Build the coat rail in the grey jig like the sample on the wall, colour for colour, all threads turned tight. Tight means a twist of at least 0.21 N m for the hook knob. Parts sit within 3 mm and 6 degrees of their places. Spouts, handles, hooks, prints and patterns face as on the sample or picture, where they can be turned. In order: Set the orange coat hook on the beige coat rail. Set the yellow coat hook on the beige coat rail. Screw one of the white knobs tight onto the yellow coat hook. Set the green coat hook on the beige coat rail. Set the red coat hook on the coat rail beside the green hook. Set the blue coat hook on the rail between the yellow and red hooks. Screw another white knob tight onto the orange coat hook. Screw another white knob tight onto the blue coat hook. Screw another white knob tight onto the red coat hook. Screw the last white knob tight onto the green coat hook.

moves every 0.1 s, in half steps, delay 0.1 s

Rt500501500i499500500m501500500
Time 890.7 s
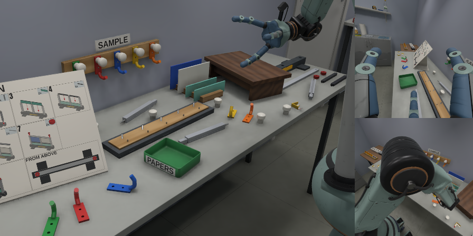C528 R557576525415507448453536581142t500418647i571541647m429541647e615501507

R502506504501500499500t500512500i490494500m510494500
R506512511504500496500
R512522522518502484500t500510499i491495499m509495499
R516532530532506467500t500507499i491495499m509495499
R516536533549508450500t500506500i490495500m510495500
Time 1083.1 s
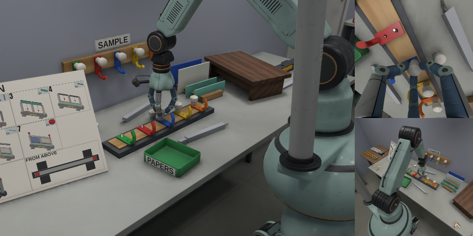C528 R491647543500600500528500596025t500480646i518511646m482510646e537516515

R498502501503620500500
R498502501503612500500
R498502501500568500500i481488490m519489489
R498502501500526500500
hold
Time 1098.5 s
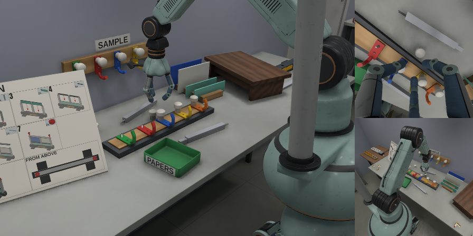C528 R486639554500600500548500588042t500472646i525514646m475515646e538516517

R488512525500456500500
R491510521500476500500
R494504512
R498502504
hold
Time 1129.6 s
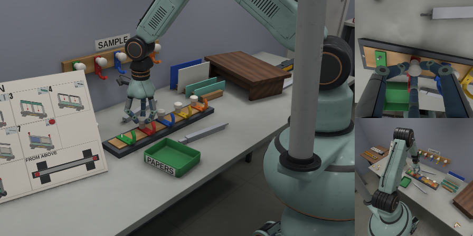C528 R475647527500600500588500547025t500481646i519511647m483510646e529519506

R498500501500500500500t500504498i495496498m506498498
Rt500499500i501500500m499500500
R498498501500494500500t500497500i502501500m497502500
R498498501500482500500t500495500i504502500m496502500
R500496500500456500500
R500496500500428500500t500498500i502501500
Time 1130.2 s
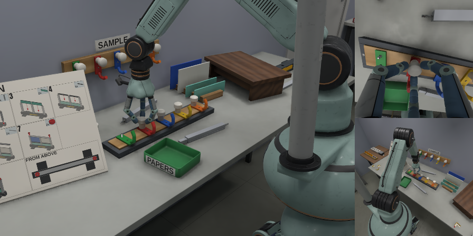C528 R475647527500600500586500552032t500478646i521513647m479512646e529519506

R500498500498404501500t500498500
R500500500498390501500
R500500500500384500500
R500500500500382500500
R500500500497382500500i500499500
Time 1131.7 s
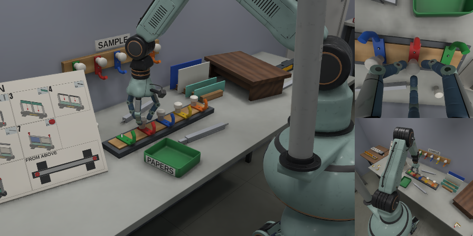C528 R475647527500600500412500452036t500474646i523513647m478513646e529519506

R500500500500382500500
R500500500500380500500
R500500500500382500500
R500500500500384500500
R500500500498382501500
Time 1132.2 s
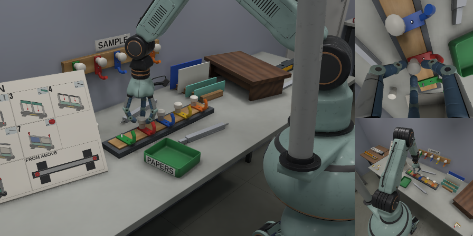C528 R475647527500600500504500400036t500474646i523513647m478513646e529519506

R500502500498380501500
R500504500500390500500
R500502500500432500500
R500500500500476500500
hold
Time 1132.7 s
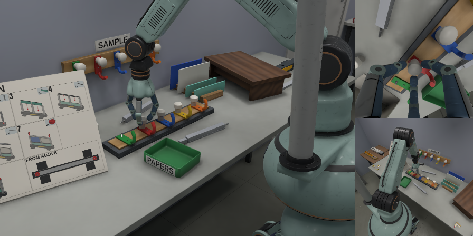C528 R475647527500600500584500446036t500474646i523513647m478513646e529519506

hold
Rt500504500i495498500m504498500
R500502500
R500502500500504500500t500504500i495497500m504498500
R500502500500512500500t500504500i500500499m504498500
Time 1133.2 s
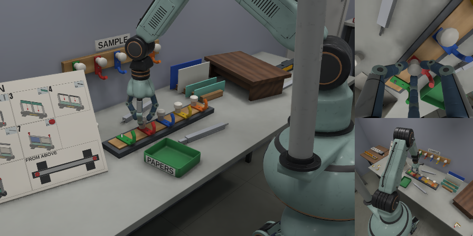C528 R475647527500600500585500447030t500477646i521512647m481511646e529519506

R500502500500536500500t500504500m504498500
R500502500500564500500t500502499i493497498m504498499
R500502500500592500500t500507497i486493495m509494495
R500502500502610499500t500511494i481490491m514490491
R499502498502618499500t500514493i479489489m517489490
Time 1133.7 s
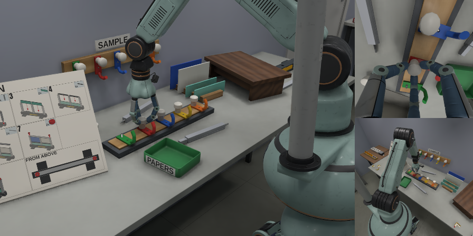C528 R475647527500600500544500410026t500479646i520511647m483510646e529519506

R499502498500620500500t500516492i478489488m518489489
R499500498500622500500i478489489m518490490
R499500498502620499500
R499500498502620499500t500516493i479490489
R499500498501620502500
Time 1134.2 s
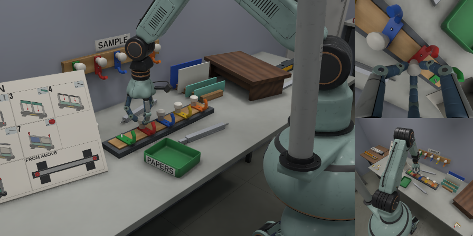C528 R475648527500600500439500421025t500479646i519510646m483509646e529520506

R499500498501620502500
R499500498500620500500
R498500497500620500500
R498500497502620499500
R498500497502620499500
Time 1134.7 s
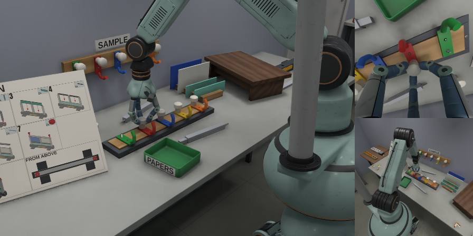C528 R475648527500600500402500521025t500479646i518510646m482508646e529519506

R498502497501620502500t500516492i482489490m520492489
R496502498501620502500
R496500498500620500500
R496500498500618500500
R496500498502620499500
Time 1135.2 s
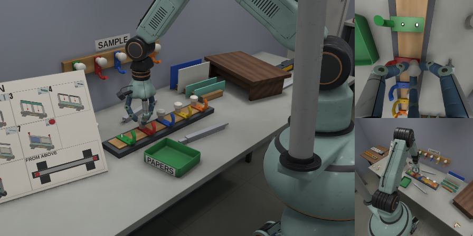C528 R475648527500600500477500597025t500480646i517511646m482509646e529519506

R496500498503620500500
R497500500501622502500
R497500500501620502500t500515493i482487490m521490488
R497500500500612500500
R497500500500570500500
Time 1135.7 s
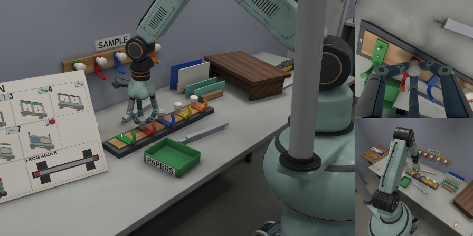C528 R475648527500600500577500564025t500480645i518511646m482510646e529519506

R497500500500526500500
hold
hold
Rt500511495i486490492m516492492
R497498500500496500500t500504499i495496498m506497498
R497498500500492500500t500499500i501500500m499500500
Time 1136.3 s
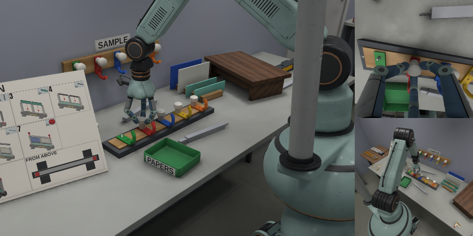C528 R475648527500600500589500546026t500480646i519511646m482510646e529520506

R497496500500484500500t500497500i502501500m497502500
R497496500498456501500t500497500i503501500
R498496501498426501500
R501498502500404500500t500499500
R500500500500390500500
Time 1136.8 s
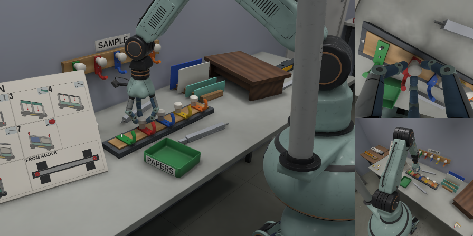C528 R475647527500600500563500578033t500476646i522513647m479512646e529519506

R500500500498384501500
R500500500497382500500
R500500500500380500500
R500500500500380500500
R500500500497382500500
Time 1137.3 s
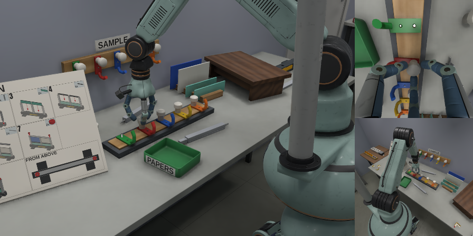C528 R475647527500600501460499592034t500476646i522513647m479512646e529519505

R500500500497382500500
R500500500498382501500t500499500m499500500
R500500500500382500500
R500500500500380500500t500499500
R500500500498380501500t500499500m499501500
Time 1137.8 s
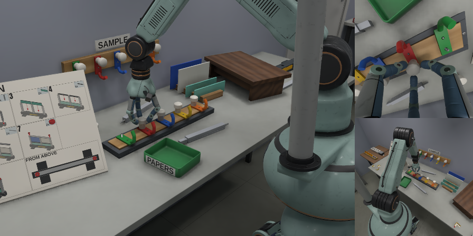C528 R475647527500600500400500505034t500475646i522513647m478512646e529519506

R500500500498380501500
R500500500500382500500
R500500500500380500500t500499501
R500500500500382500500
R500500500500380500500
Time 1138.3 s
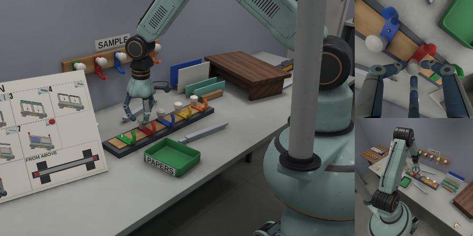C528 R475647527500600500451500413036t500474646i522513647m477513646e529519506

R500500500499380498500
R500500500499380498500
R500500500498382501500
R500502500498382501500
R500504500498390501500
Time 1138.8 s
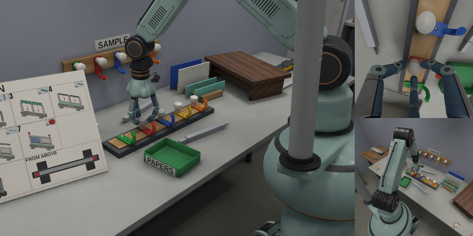C528 R475647527500600500557500418036t500474647i522513647m477513646e529519506

R500502500500430500500
hold
R500500500500496500500
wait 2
Rt500506500i495497500m504498500
R500502500
